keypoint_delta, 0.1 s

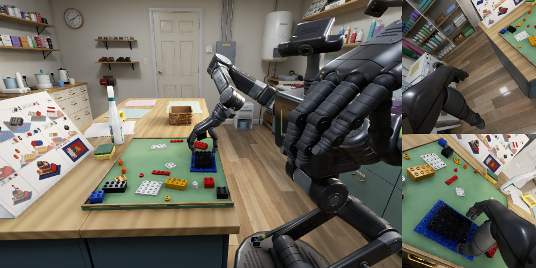R 12 334 711, 1 100 0, -100 1 0, 65, tips 15 6 124, 23 86 126, 6 86 125, -11 42 56, -22 42 51. L 163 96 217, 0 100 0, 99 0 11, 96, tips 15 12 123, 21 -106 124, 4 -106 125, -13 -107 122, -28 -104 102. Base. Camera 392, 0 35 94, 100 -1 0

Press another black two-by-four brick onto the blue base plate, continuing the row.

R521496501513497500500502499t500497500i500504500m500504500r501498504l500498505 L500500500 B500500500
